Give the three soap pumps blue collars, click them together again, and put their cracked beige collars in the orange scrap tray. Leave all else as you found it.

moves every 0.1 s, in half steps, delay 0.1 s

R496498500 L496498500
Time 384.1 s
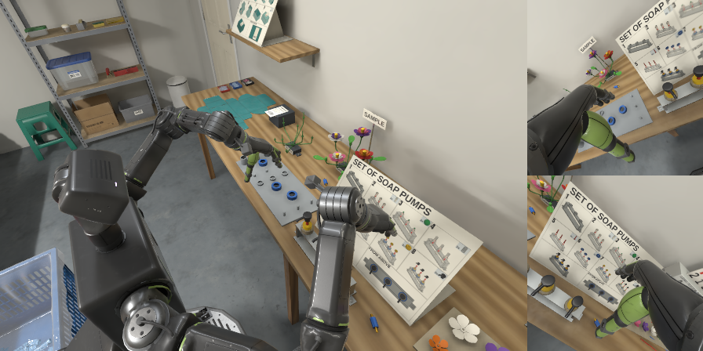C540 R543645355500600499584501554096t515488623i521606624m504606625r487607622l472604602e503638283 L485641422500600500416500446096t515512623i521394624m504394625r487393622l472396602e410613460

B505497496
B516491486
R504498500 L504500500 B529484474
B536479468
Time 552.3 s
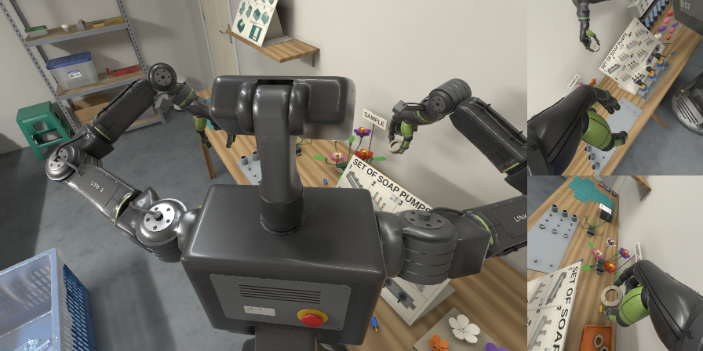C540 R588629424492600498484501599023t514521624i515572625m507545562r490543556l478542551e628610343 L455610419500600500400500497041t515481624i523425626m507425626r490459566l479461559e379594380

R595524434494492526500t503514497
R593530436494492526500
R584544442494492526500
R572560449497492522500
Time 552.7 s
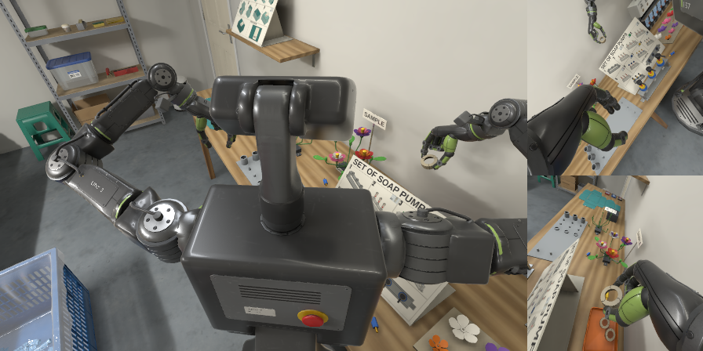C540 R607635410473596493478501598023t515521624i515572625m507545562r490543556l478542551e632605319 L455610419500600500400500497041t515481624i523425626m507425626r490459566l479461559e379594380

R553574461497494516500
R532582474497496510500
R515588485498498506500
R507590490
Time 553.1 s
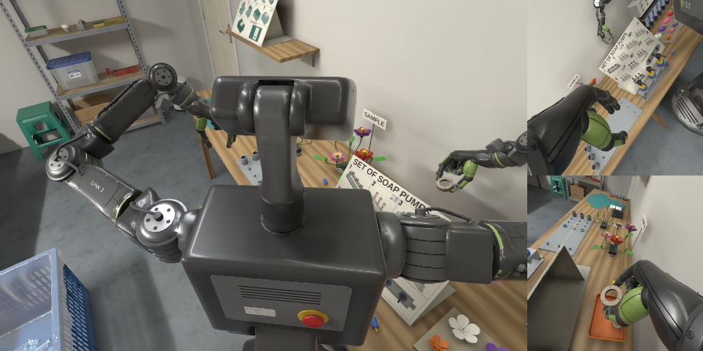C540 R617651403462592490475500597023t515521624i515572625m507545562r490543556l478542551e632602312 L455610419500600500400500497041t515481624i523425626m507425626r490459566l479461559e379594380

R498590496
R498590496
R496590498t500514497
R498592498
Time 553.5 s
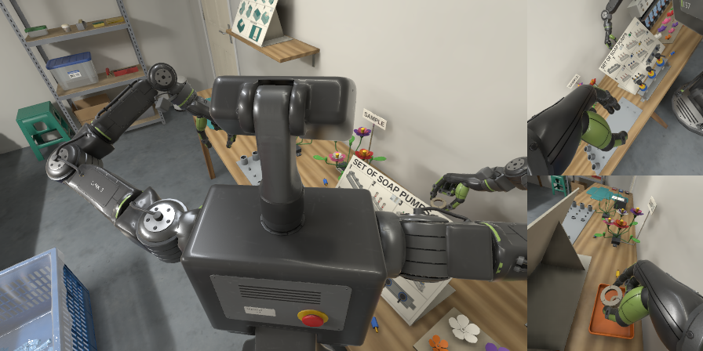C540 R618669402462592490474500597023t516521624i515572625m507545562r490543556l478542551e632605314 L455610419500600500400500497041t515481624i523425626m507425626r490459566l479461559e379594380

R496592498
R498586498
R498568498e497526522
R498546498
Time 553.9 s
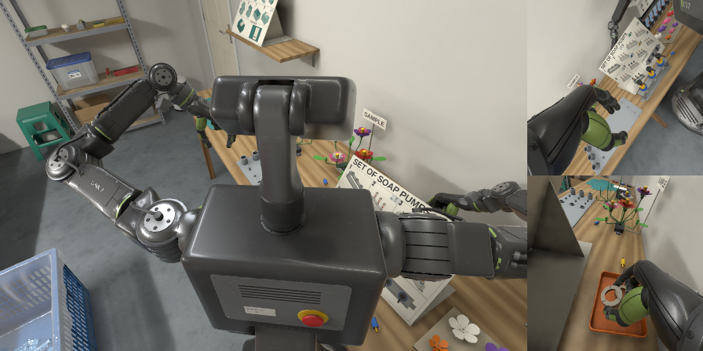C540 R618691402462592490474500597023t515521624i515572625m507545562r490543556l478542551e631613319 L455610419500600500400500497041t515481624i523425626m507425626r490459566l479461559e379594380

R498522498
R498510498
hold
R498498498
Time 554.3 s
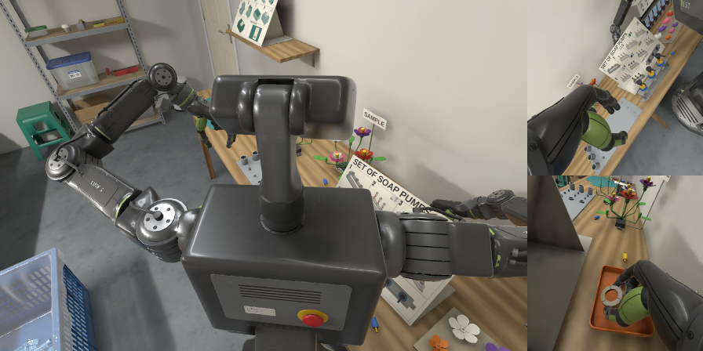C540 R618696402462592490475500597023t515521624i515572625m507545562r490543556l478542551e631616321 L455610419500600500400500497041t515481624i523425626m507425626r490459566l479461559e379594380

R498498498
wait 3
R496496500
R494496500
hold
hold
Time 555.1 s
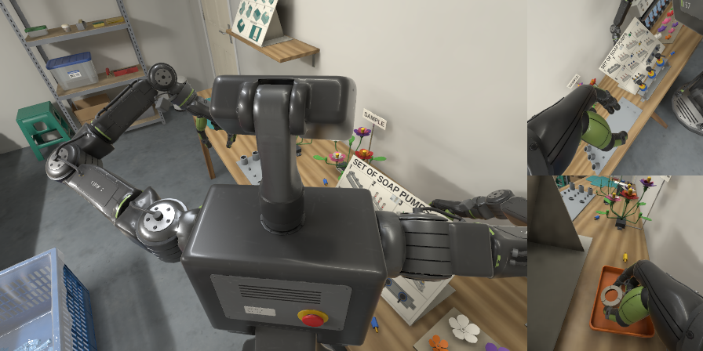C540 R617696403462592490475500597023t515521624i515572625m507545562r490543556l478542551e631616322 L455610419500600500400500497041t515481624i523425626m507425626r490459566l479461559e379594380

hold
R498514502t501512498i502487498
R496530504i502488498
R494538502t501511498
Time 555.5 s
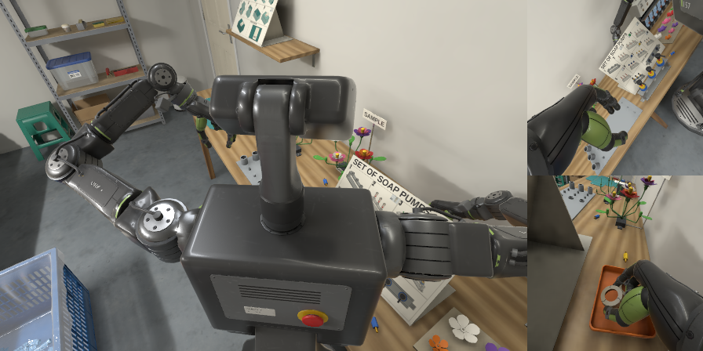C540 R617698403462592490475500597023t515521624i515572625m507545562r490543556l478542551e631617322 L455610419500600500400500497041t515481624i523425626m507425626r490459566l479461559e379594380

R496538500
R498528500t500510498i501489498
R498514498
R498508498
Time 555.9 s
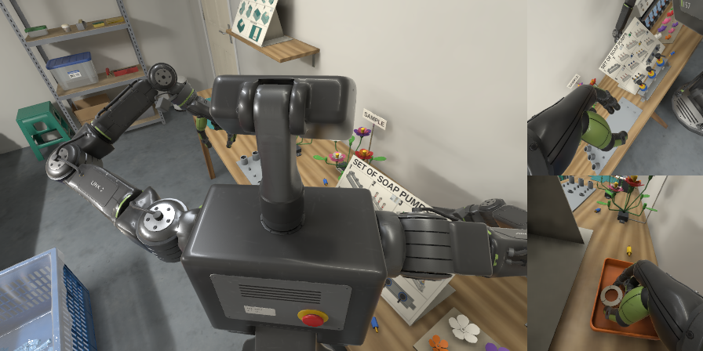C540 R617705403462592490475500597023t514521624i515572625m507545562r490543556l478542551e630622325 L455610419500600500400500497041t515481624i523425626m507425626r490459566l479461559e379594380

R498508498
R498506498
hold
hold
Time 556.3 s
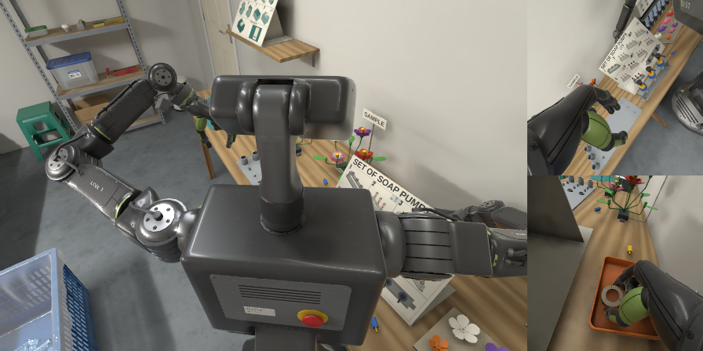C540 R617706403462592490475500597023t514521624i515572625m507545562r490543556l478542551e629623325 L455610419500600500400500497041t515481624i523425626m507425626r490459566l479461559e379594380

R498498498t501510499i501490498
R498496498t501507499i501492499
Rt500502500i500497500
Rt500499500i500501500
Rt500497500i500503500
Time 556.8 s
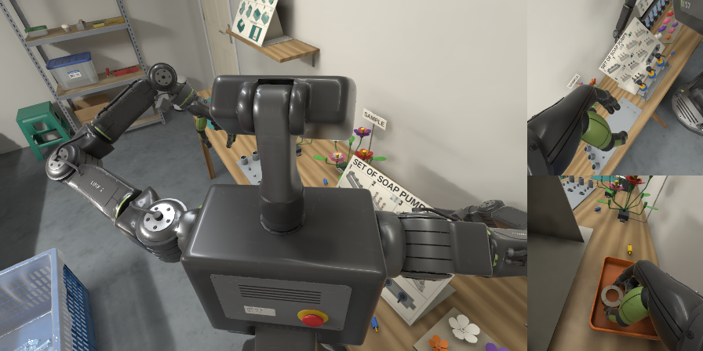C540 R617706403462592490475500597024t515520624i515573626m507545562r490543556l478542551e629622325 L455610419500600500400500497041t515481624i523425626m507425626r490459566l479461559e379594380

Rt500496500i500505500
Rt500496500
Rt500498500i500503500m500499504r500499502l500499501
Rm500499506r500498506l501498505
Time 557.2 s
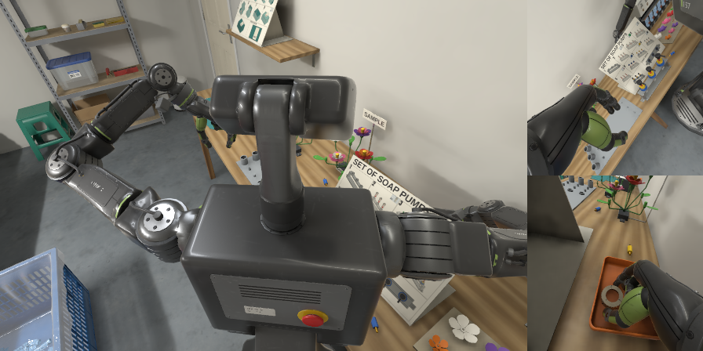C540 R617706403462592490475500597030t514516624i515577626m507545562r490543556l478542551e629622325 L455610419500600500400500497041t515481624i523425626m507425626r490459566l479461559e379594380

Rt501499500r500499504l500498503
Rm500500506r500497504l501498506
R498494498m500500506r500498504
R500480500
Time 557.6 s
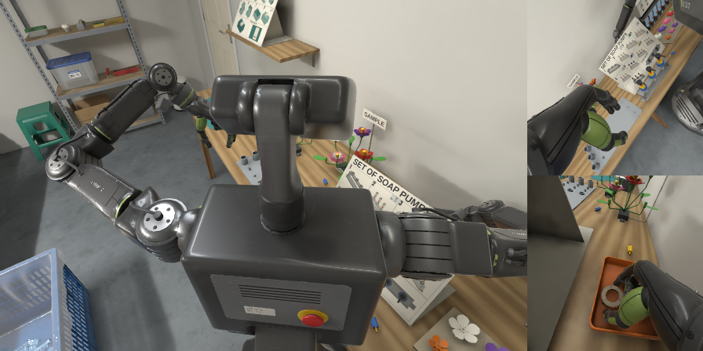C540 R617706403462592490475500597031t515515624i515578626m507544568r490542560l478540554e629622325 L455610419500600500400500497041t515481624i523425626m507425626r490459566l479461559e379594380

R500462500l500500502
R500446500r500500502
R498434500t500495500i500506500
R498422498t500489500i500511500
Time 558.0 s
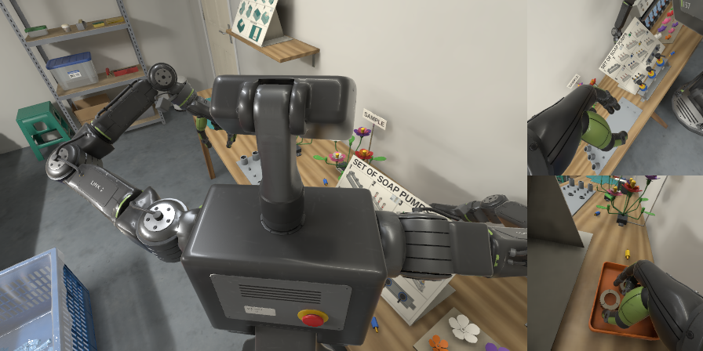C540 R617700403462592490475500597031t515515624i515578626m507544574r490539564l478539559e630618323 L455610419500600500400500497041t515481624i523425626m507425626r490459566l479461559e379594380

R498410498t500490500r500501501
R500400500
R500394500
R500390500
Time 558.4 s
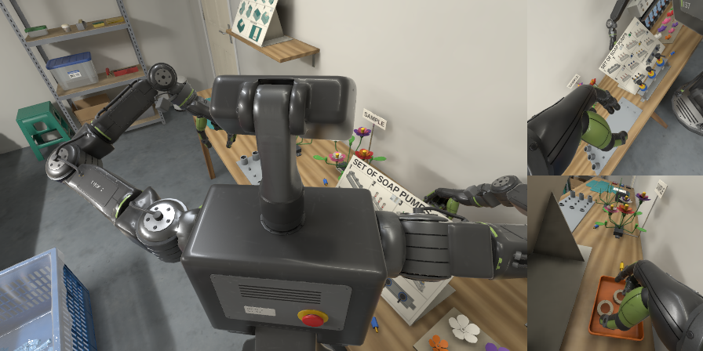C540 R617681403462592490475500597047t515505624i515589626m507544574r490540566l478539559e632610318 L455610419500600500400500497041t515481624i523425626m507425626r490459566l479461559e379594380

R498390498m500499501
R498390498
R498390498
R496390500
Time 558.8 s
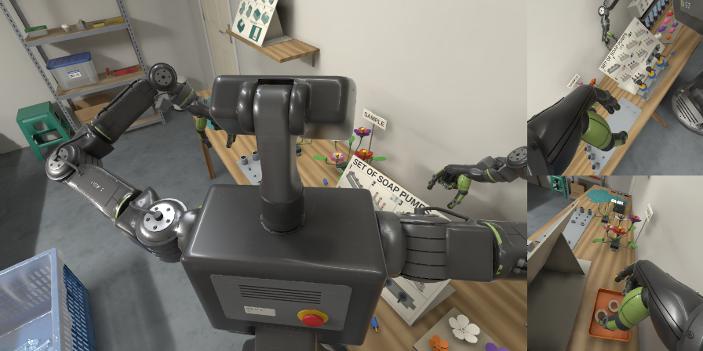C540 R617658403462592490475500597047t515504624i515589626m507543574r490540566l478539559e632603313 L455610419500600500400500497041t515481624i523425626m507425626r490459566l479461559e379594380

R490392501500500498500
R469400510502500494500
R447414518505498488500
R420438527505498482500
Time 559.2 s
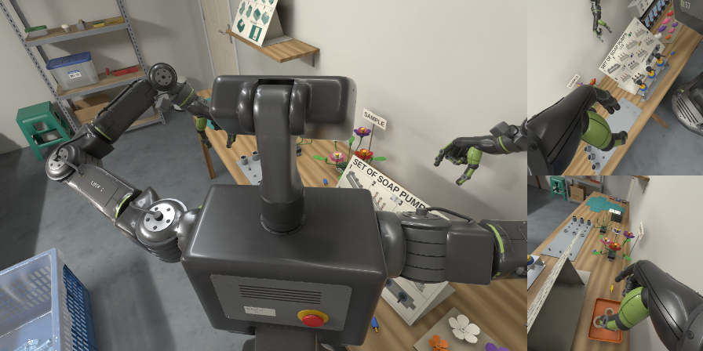C540 R614636404465593491475500597047t515504624i515589626m507543575r490540566l478539559e632601313 L455610419500600500400500497041t515481624i523425626m507425626r490459566l479461559e379594380

R404464534506500476500
R395484537508498474500e500522566
R395492537508498474500e495520576
R395496535508498476500
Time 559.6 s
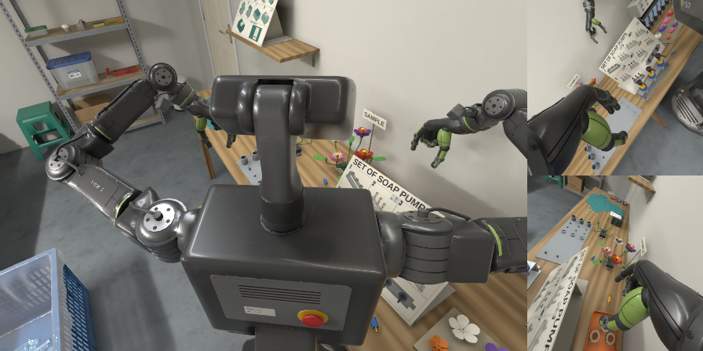C540 R599628411478597494474500596047t515504624i515589626m507543575r490540566l478539559e632606323 L455610419500600500400500497041t515481624i523425626m507425626r490459566l479461559e379594380

R402496533507500478500
R426498525505500482500
R453498513505500488500
R476498504502500494500
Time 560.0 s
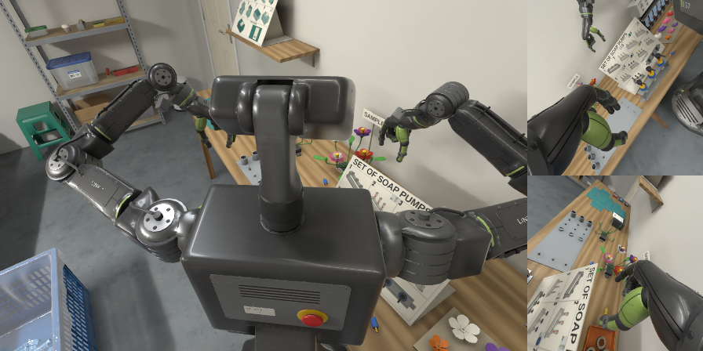C540 R577627419497600499473500596047t515504624i515589626m507543575r490540566l478539559e629610342 L455610419500600500400500497041t515481624i523425626m507425626r490459566l479461559e379594380

R488498501
hold
hold
hold
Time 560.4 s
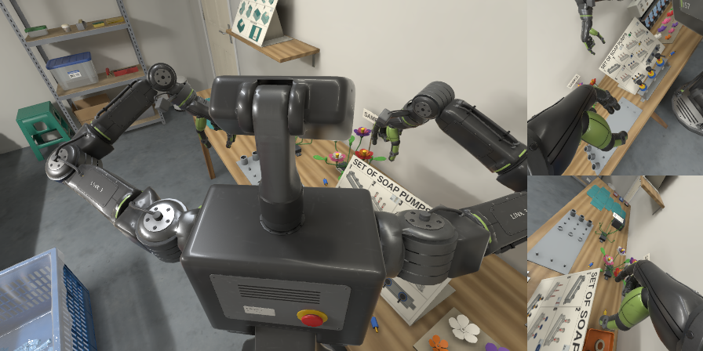C540 R574628420500600500473500596047t515504624i515589626m507543575r490540566l478539559e627610346 L455610419500600500400500497041t515481624i523425626m507425626r490459566l479461559e379594380

hold
hold
R500498496
hold
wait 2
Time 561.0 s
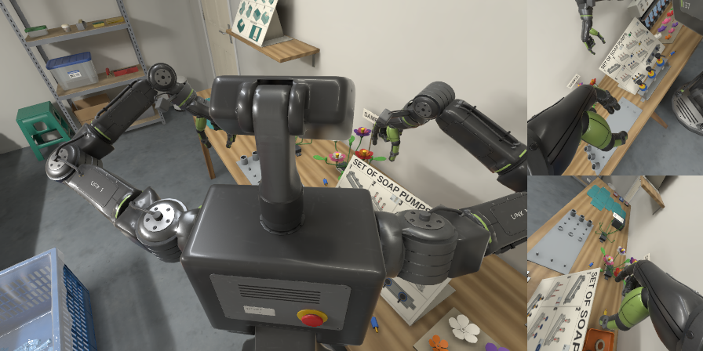C540 R574628420500600500473500596047t515504624i515589626m507543575r490540566l478539559e627610346 L455610419500600500400500497041t515481624i523425626m507425626r490459566l479461559e379594380

R500498498
hold
hold
hold
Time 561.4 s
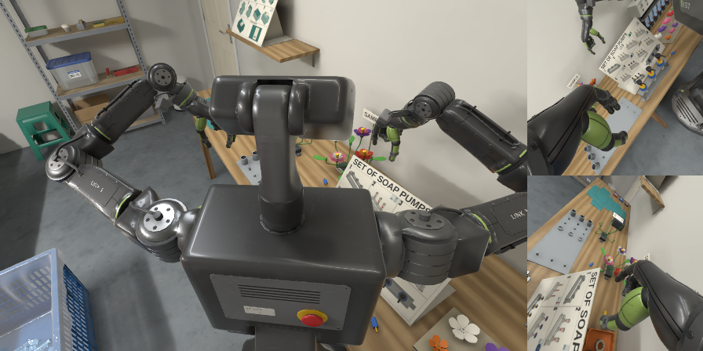C540 R574628420500600500473500596047t515504624i515589626m507543575r490540566l478539559e627610345 L455610419500600500400500497041t515481624i523425626m507425626r490459566l479461559e379594380

hold
hold
hold
hold
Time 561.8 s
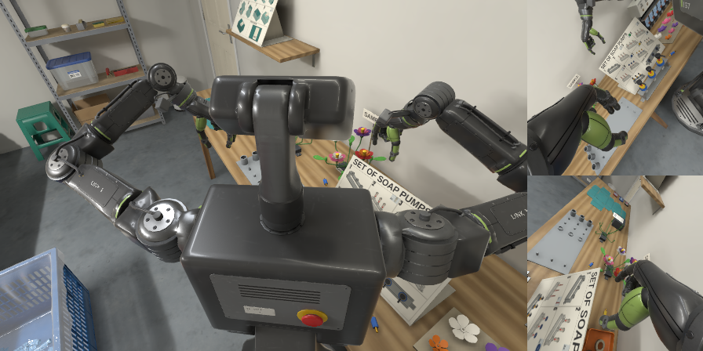C540 R574628420500600500473500596047t515504624i515589626m507543575r490540566l478539559e627610345 L455610419500600500400500497041t515481624i523425626m507425626r490459566l479461559e379594380

done
